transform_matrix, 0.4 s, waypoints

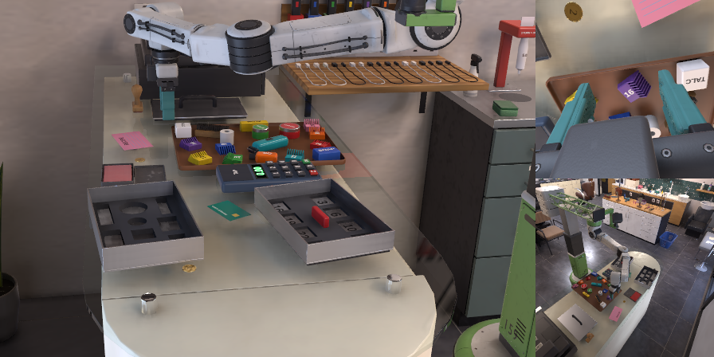R 855 -301 1108, -1 0 -100, 1 -100 0, 70. Base. Camera 951 1457 1660, -18 -90 -38, -98 19 3
matrix: 1.000 0.011 -0.006 0.855 0.011 -1.000 0.001 -0.301 -0.006 -0.001 -1.000 1.108; gripper: 0.070
base: 0.000 0.000 0.000

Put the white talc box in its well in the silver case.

matrix: 1.000 0.011 0.025 0.854 0.011 -1.000 -0.022 -0.444 0.025 0.022 -0.999 1.118
